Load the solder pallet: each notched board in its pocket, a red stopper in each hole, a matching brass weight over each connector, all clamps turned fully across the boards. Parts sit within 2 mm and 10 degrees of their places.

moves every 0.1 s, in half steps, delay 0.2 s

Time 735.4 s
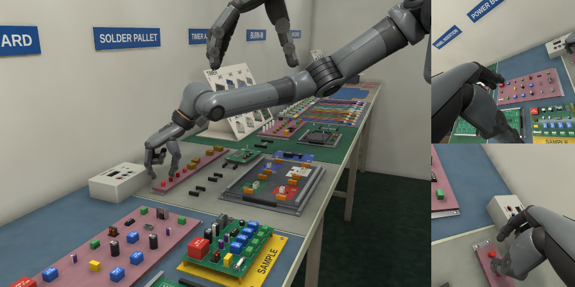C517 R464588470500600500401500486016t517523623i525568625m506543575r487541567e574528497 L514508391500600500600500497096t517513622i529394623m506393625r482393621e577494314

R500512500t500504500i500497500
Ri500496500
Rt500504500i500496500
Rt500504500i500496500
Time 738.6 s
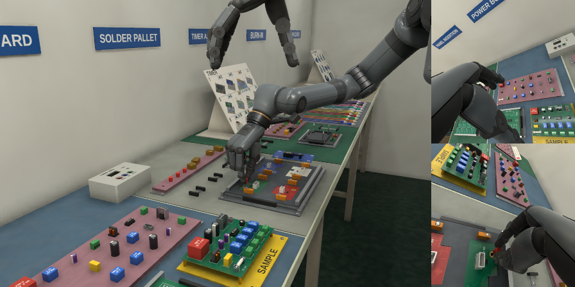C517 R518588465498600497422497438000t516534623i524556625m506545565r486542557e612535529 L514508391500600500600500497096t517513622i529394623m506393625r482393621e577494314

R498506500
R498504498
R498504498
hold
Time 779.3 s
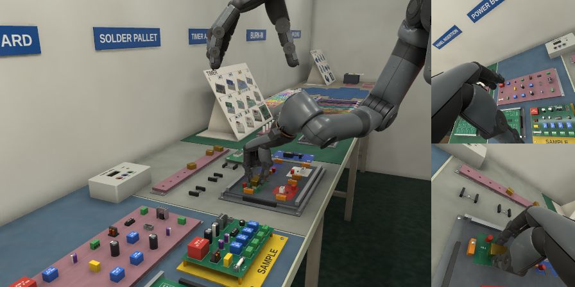C517 R526589465497600501432497573006t517529624i524557625m506545563r486543556e616553501 L514508391500600500600500497096t517513622i529394623m506393625r482393621e577494314

hold
hold
R500502498t503511498i499490497
Rt501500500i500499500
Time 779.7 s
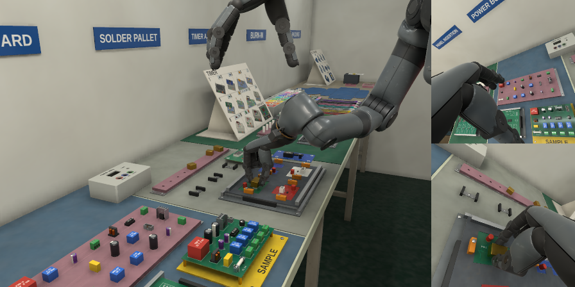C517 R526589465497600501432497573006t517529624i524558625m506545563r486543556e616554501 L514508391500600500600500497096t517513622i529394623m506393625r482393621e577494314

Rt500499500i500501500
R500500500t500498500
R500498500t500498500i500501499
R500492500t500497499i500502499
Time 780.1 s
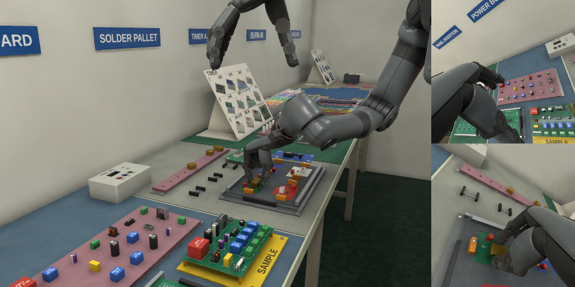C517 R526590465497600501432497573009t516528624i525560626m506545563r486543556e616554501 L514508391500600500600500497096t517513622i529394623m506393625r482393621e577494314

R498470502t501493499i501511499m500499504r500499504
R489450508500504500500t500492500i501513500m500498507r500497506
R460450532500510498500t500495500i501509500m500498507r500498508e462488501
R428462559500514498500t500499500m500500506e442480505
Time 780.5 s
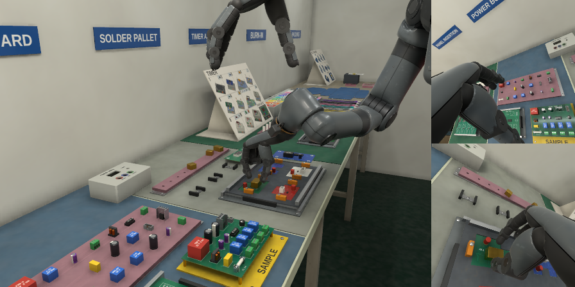C517 R526587465496600501432497574014t517524623i525564625m506545564r486542557e615553501 L514508391500600500600500497096t517513622i529394623m506393625r482393621e577494314

R411480575500518498500m500501505r500500504e437476500
R405494578500522498500e434474495
R405498578500522498500e431468493
R405498578500522498500r500500501e429462492
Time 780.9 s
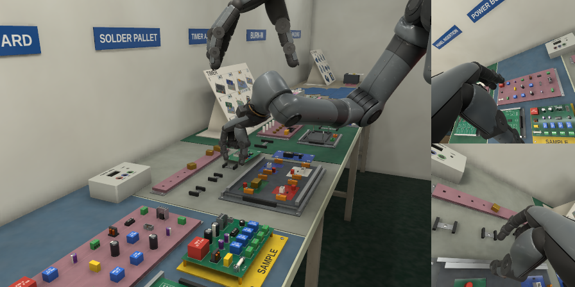C517 R512579477498600501440498580022t517520623i526572625m506543573r487540565e605550501 L514508391500600500600500497096t517513622i529394623m506393625r482393621e577494314

R405502578500520500500e427456490
R408508573500518500500e431452489
R437526551500512502500
R471540526500506502500
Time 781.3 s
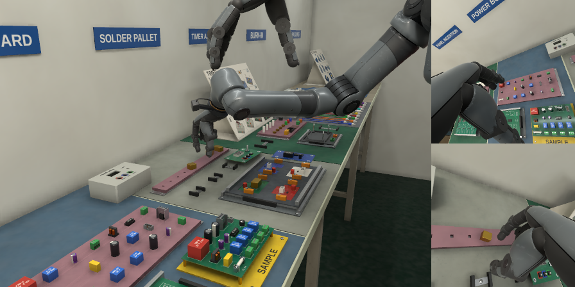C517 R489579496501600500456500590022t517520623i526572625m506544575r487540567e589541499 L514508391499600500600501497096t517513622i529394623m506393625r482393621e578494314

R492530510
hold
R502500500500500502500
hold
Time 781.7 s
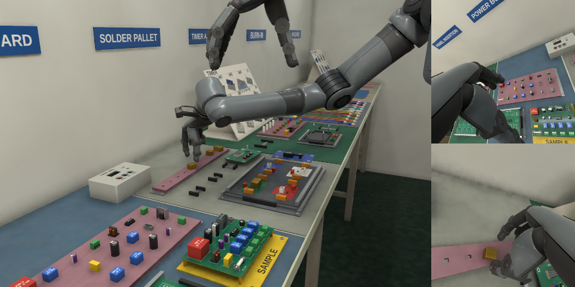C517 R482585501501600500460500592022t517520623i526573625m506544575r487540567e582537497 L513508391500600500600500497096t517513622i529394623m506393625r482393621e577494314

R500504500t500502500i500498500
R498518500500502500500t500505500i500496500
R500532498
R500530498t500504500i500496500
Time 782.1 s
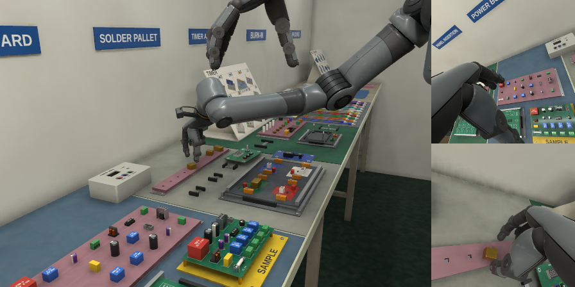C517 R482585501500600500460500592020t517521623i526571625m506544575r487540567e582537497 L514508391500600500600500497096t517513622i529394623m506393625r482393621e577494314

R500522500t500503500i500496500
R500512500t500503500i500496500
Rt500504500i500496500
Ri500496500
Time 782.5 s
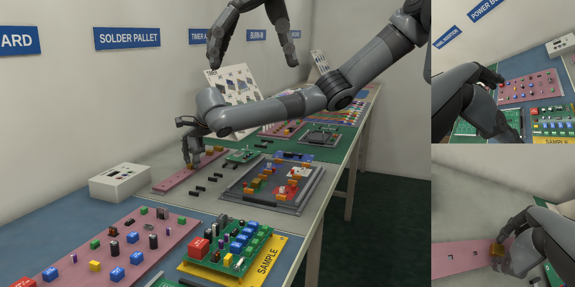C517 R482591501500600500461500592014t517525623i525567625m506544575r487540567e582537495 L514508391500600500600500497096t517513622i529394623m506393625r482393621e577494314

Rt500504500i500496500
Rt500504500i500496500
Rt500499500i500501500
Rt501506498i500494498m500500499r500500499
Rt501513496i499487495m500500497r500500497
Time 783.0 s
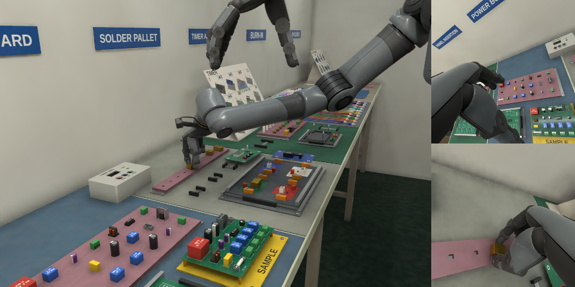C517 R482592501500600500461500592007t517530624i525562625m506544575r487540567e582537495 L514508391500600500600500497096t517513622i529394623m506393625r482393621e577494314

Rt502517494i499483493
R500494500t502516495i499484494m500500497r500500497
R500486500m500500497r500500497
R502464500m500500497r500500497
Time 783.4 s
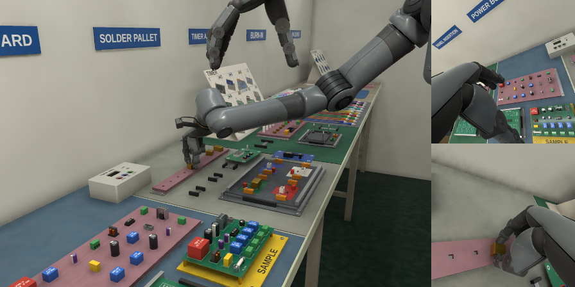C517 R482592501500600500461500592004t516532623i525560624m506544572r487540564e582537495 L514508391500600500600500497096t517513622i529394623m506393625r482393621e577494314

R512446500500496500500t505516495m500500497r500500497
R551444502500492500500
R594452502500486500500m500500497r500501497
R621472503502482502500e608544562
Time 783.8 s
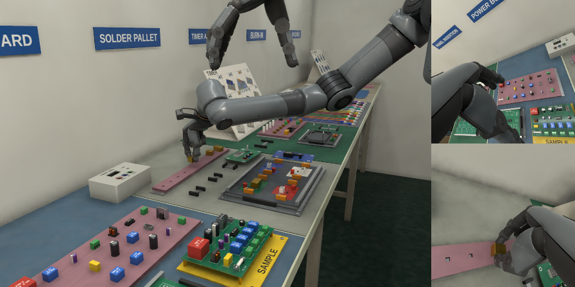C517 R483584501500600500459500591004t515532623i525560624m506544568r487540561e583538497 L513508391500600500600500497096t517513622i529394623m506393625r482393621e577494314

R629490503502480502500i499484494m500500497r500501498e620536560
R629500501500478500500e624526551
R629502501500478500500e627514546
R629506501502480500500m500501499r500501499e631500541
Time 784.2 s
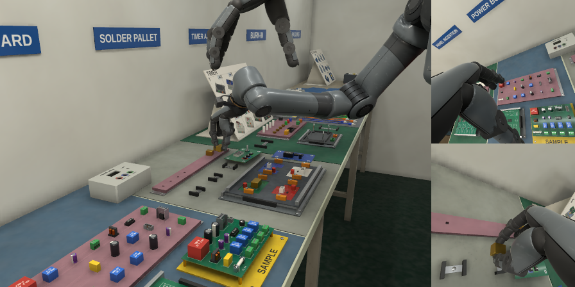C517 R504578501498600501450498587004t516532623i525560624m506544566r487541558e605547509 L514508391500600500600500497096t517513622i529394623m506393625r482393621e577494314

R622514500502482500500e627488534
R584532502500488498500e592486521
R541546500500494498500e549492509
R512534500
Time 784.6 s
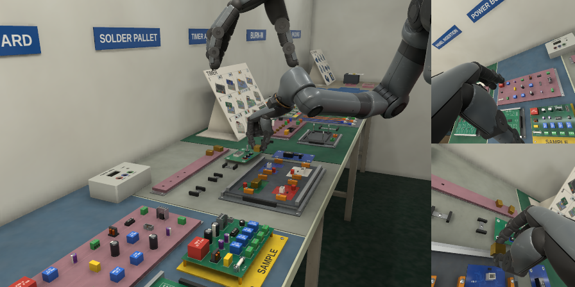C517 R535579502497600502436497577004t516532623i525560624m506545564r486542556e634547518 L514508391500600500600500497096t517513622i529394623m506393625r482393621e577494314

R502514500
hold
hold
hold
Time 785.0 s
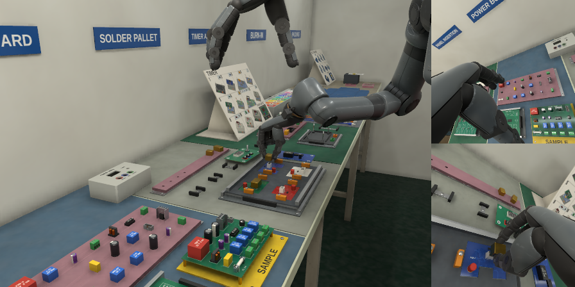C517 R540585502497600502434497575005t516532623i525560624m506545563r486542556e641546519 L514508391500600500600500497096t517513622i529394623m506393625r482393621e577494314

hold
R500508498
R503514495500500498500
R504512497
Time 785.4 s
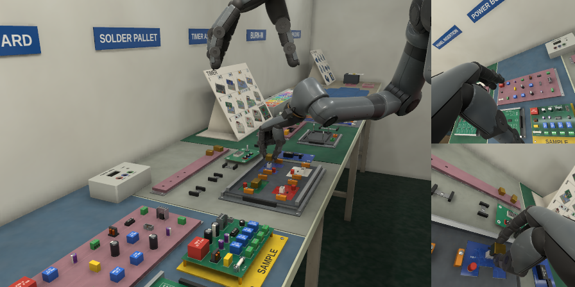C517 R540585501498600502434497575005t516532623i525560624m506545563r486542556e640546519 L514508391500600500600500497096t517513622i529394623m506393625r482393621e577494314

R502508500
R500506500
R498506502
R498506500
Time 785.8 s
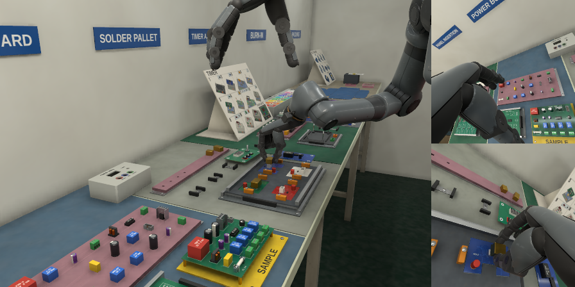C517 R541588501499600501434498575005t516532623i525560624m506545563r486542556e641546518 L514508391500600500600500497096t517513622i529394623m506393625r482393621e577494314

R500508500
R500508500
R500508500
hold
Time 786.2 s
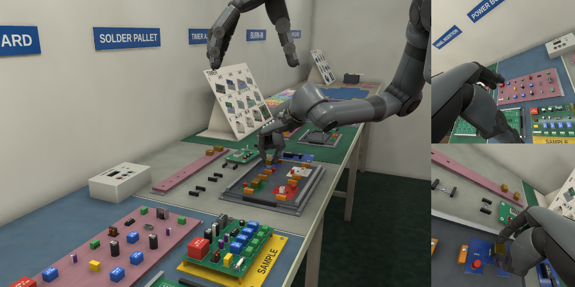C517 R540589501498600501434498575005t516532623i525560624m506545563r486542556e641547518 L514508391500600500600500497096t517513622i529394623m506393625r482393621e577494314

R500508500
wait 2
R500500500
R502494498t506516495
hold
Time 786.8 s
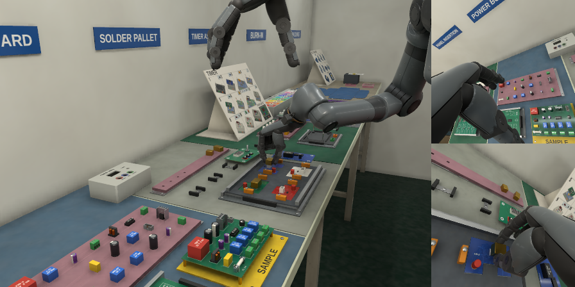C517 R540589501498600502434497575005t516532623i525560624m506545563r486542556e641547518 L514508391499600500600501497096t517513622i529394623m506393625r482393621e577494314

R500498500
R498502502
R496504503
R498506500
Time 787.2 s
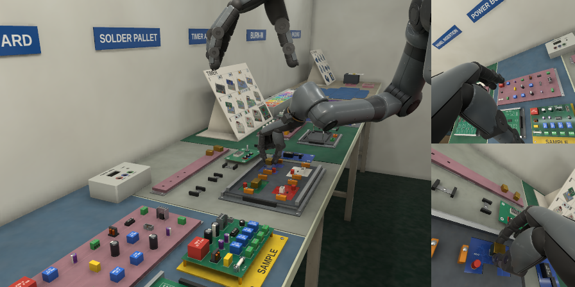C517 R540588501499600501434498575005t518531623i525560624m506545563r486542556e641547518 L513508391500600500600500497096t517513622i529394623m506393625r482393621e577494314

R500508500
R502506500
R502504498t503516495
hold
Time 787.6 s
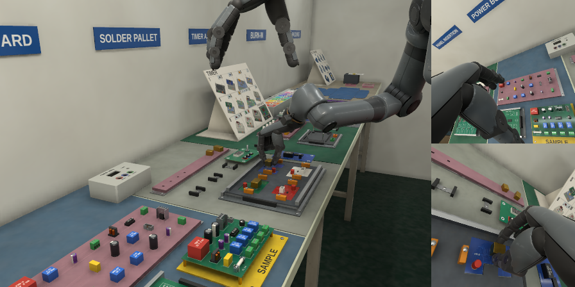C517 R540589501499600501434498575005t518531623i525560624m506545563r486542556e641547518 L514508391500600500600500497096t517513622i529394623m506393625r482393621e577494314

R500500500
hold
hold
Rt501508498i499492497
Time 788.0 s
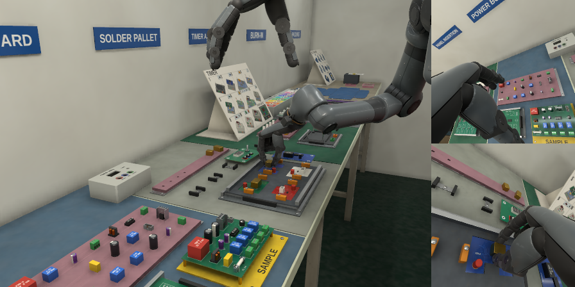C517 R540590501498600501434498575005t517531623i525560624m506545563r486542556e641547518 L514508391500600500600500497096t517513622i529394623m506393625r482393621e577494314

Rt499500500i500499500
Rt500499500i500501500
Rt501499500i500501500
Rt501498500i500502500
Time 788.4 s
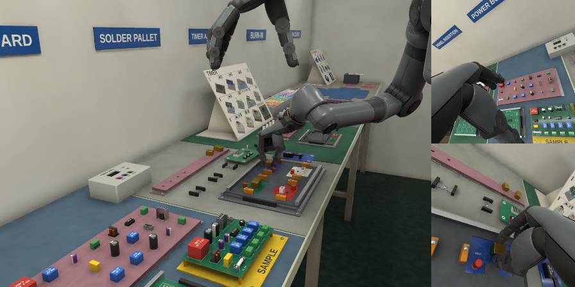C517 R540590501498600501434498575006t516531623i525561625m506545563r486542556e641547518 L514508391500600500600500497096t517513622i529394623m506393625r482393621e577494314

Rt500498500i500503500
Rt500491500i501509500m500499504r500499504
Rt500490500i501511500m500500506r500498506
Rm500500506r500498507
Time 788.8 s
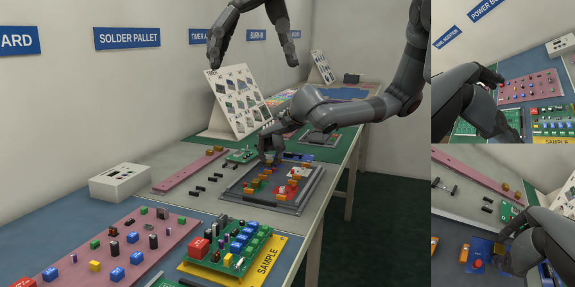C517 R540590501498600501434498575010t517528623i525564625m506545563r486542556e641547518 L514508391500600500600500497096t517513622i529394623m506393625r482393621e577494314

Rm500500506r500499506
Rm500499505
Rm500499504r500500502
Rr500500501
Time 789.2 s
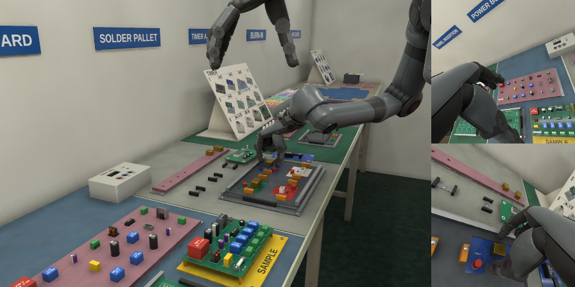C517 R540590501498600501434498575024t517519623i526574625m506544571r487540564e641547518 L514508391500600500600500497096t517513622i529394623m506393625r482393621e577494314

Rm500500501r500500501
hold
R500496500
R498482500500498500500
R496460503
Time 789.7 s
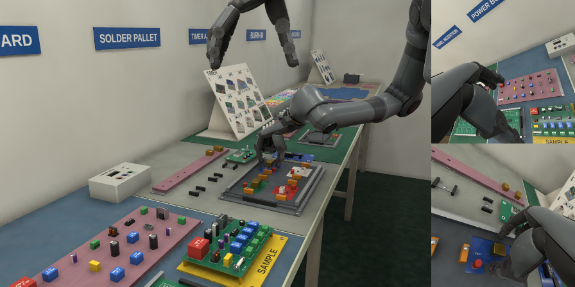C517 R540590501499600501434498575024t517518623i526574625m506544575r487540567e641547518 L514508391500600500600500497096t517513622i529394623m506393625r482393621e577494314

R477448517500496500500
R441452540500490500500e452486526
R412468558500486500500e434480529
R401486566500484498500e431480524
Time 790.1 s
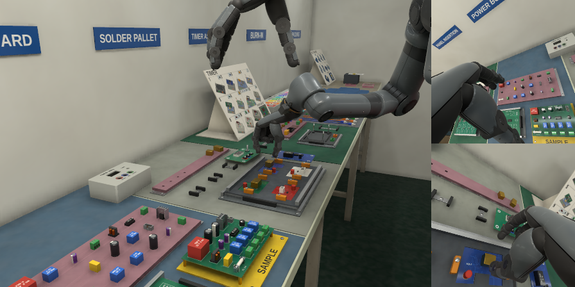C517 R538583503498600501432498574025t517518623i526574625m506544575r487540567e639546519 L514508391500600500600500497096t517513622i529394623m506393625r482393621e577494314

R399496569498482498500e432478519
R399498569498482500500e430474518
R399500569500482500500
R397504569500484500500
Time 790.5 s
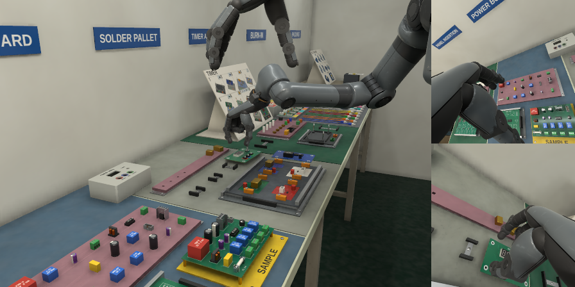C517 R515578519500600500423500564025t517518623i526574625m506544575r487540567e624542525 L513508391500600500600500497096t517513622i529394623m506393625r482393621e577494314

R417516555500488502500
R453536532500492502500
R482538512
R496520503
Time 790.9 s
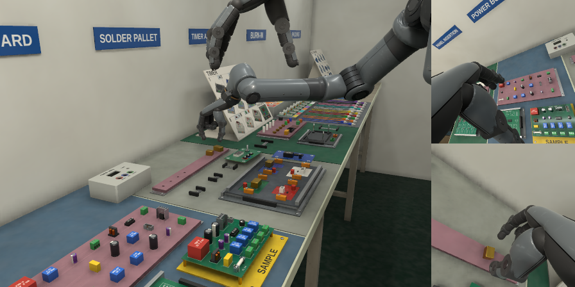C517 R496581532501600500417501555025t517518623i526574625m506544575r487540567e608536526 L513508391500600500600500497096t517513622i529394623m506393625r482393621e578494314

hold
hold
hold
hold
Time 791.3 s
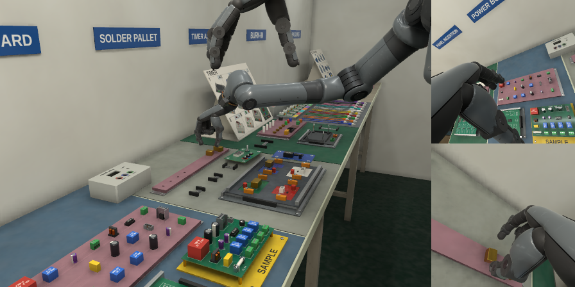C517 R494585533500600500416500554025t517518623i526574625m506544575r487540567e606536525 L514508391500600500600501497096t517513622i529394623m506393625r482393621e577494314

R502518502500502500500t500502500i500498500
R504532501500504500500t500505500i500496500
R504532501i500496500
R502522500t500504500i500496500
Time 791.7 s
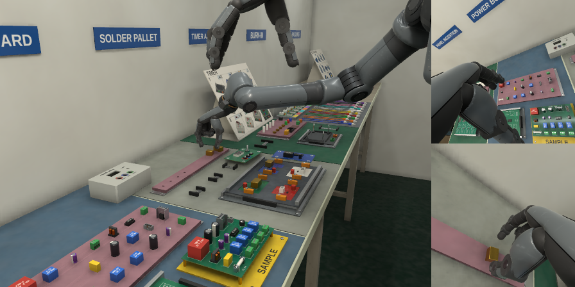C517 R495587533500600500417500555023t517519623i526573625m506544575r487540567e606537524 L514508391500600500600500497096t517513622i529394623m506393625r482393621e577494314

R500512502t500503500i500496500
R500502500t500503500i500496500
Rt500503500i500496500
Rt500503500i500496500
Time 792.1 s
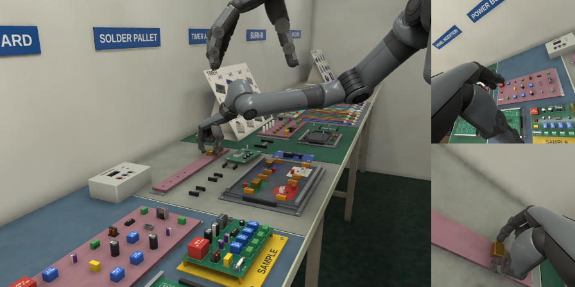C517 R495592533500600500417500556016t517524623i526569625m506544575r487540567e606538523 L514508391500600500600500497096t517513622i529394623m506393625r482393621e577494314

Rt500503500i500496500
Rt500503500i500496500
Rt500504500i500501500
Rt501505499i500494498m500500499r500500499
Rt501511497i499487496m500500497r500500497
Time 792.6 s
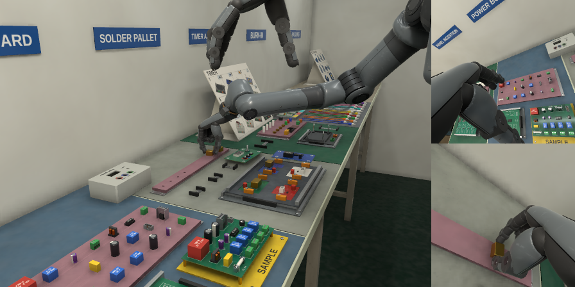C517 R495591533500600500417500556010t517527623i525564625m506544575r487540567e606538523 L514508391500600500600500497096t517513622i529394623m506393625r482393621e577494314

R500496500t502516495i499481493
R500486500i499483494m500500497r500500497
R502464500500498500500t503517495i499483494m500500497r500500497
R506446491500492500500m500500497r500500497
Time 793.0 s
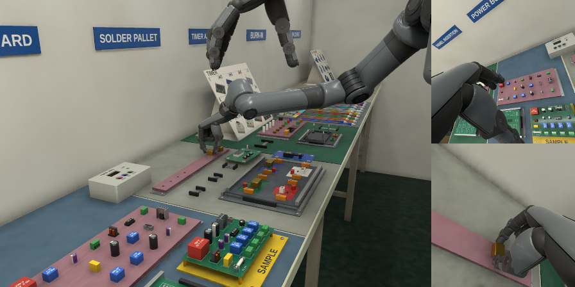C517 R495591533500600500417500556007t516529623i525562624m506544572r487540564e606538523 L514508391500600500600500497096t517513622i529394623m506393625r482393621e577494314

R526444458500480500500m500500497r500500497e530488527
R546452426500466500500
R557472409500458500500m500500497r500501497
R561490404500452500500
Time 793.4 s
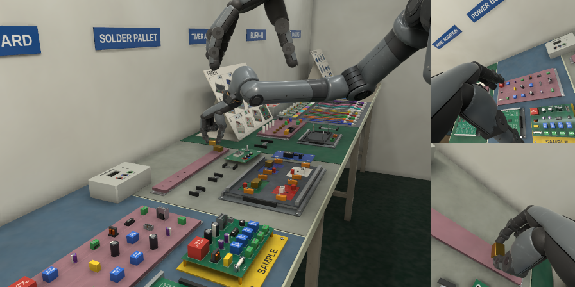C517 R499580527500600500411500546007t515529623i525562625m506544568r487540560e609536527 L513508391500600500600500497096t517513622i529394623m506393625r482393621e577494314

R561500404500450500500t504517495m500500497
R559502405498448500500r500501499
R557502407498446500500
R557500407498446500500t505517495m500501499r500501499
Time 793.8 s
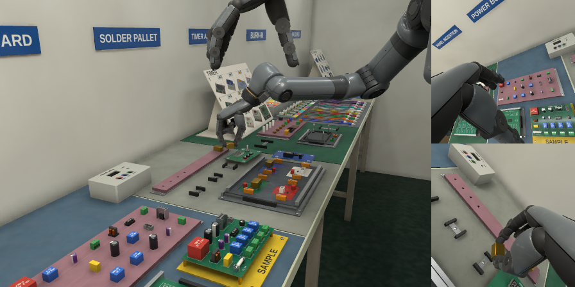C517 R512578506499600501401499512007t515529623i525562625m506544565r487541558e621536531 L514508391500600500600500497096t517513622i529394623m506393625r482393621e577494314

R559500407498446500500e514478522
R559500407498446500500
R559502405500448498500
R558502403500450498500
